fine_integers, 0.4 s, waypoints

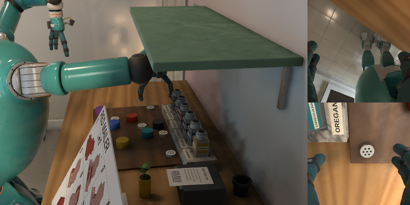R 548 -225 77, -1 1 -100, -90 43 1, 110, tips 0 -65 146, 12 63 147, -12 64 147. L 321 196 219, 0 0 -100, 0 -100 0, 126, tips 0 75 145, 12 -74 147, -12 -74 147. Base. Camera -258 -1277 617, 55 73 -40, 80 -60 0
54825,-22520,7692,16780,-26490,-171,11050,0,-6454,14607,1152,6252,14698,-1151,6360,14731,32097,19595,21915,-31413,0,3,12610,0,7514,14545,1152,-7408,14653,-1151,-7408,14653,0,0,0

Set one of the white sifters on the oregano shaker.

53706,-20314,5209,17589,-25962,-156,8492,0,-5475,14550,1151,4416,14639,-1152,4601,14671,32100,19620,21910,-31416,-1,2,12610,0,7514,14544,1151,-7408,14653,-1151,-7408,14653,8,3,0
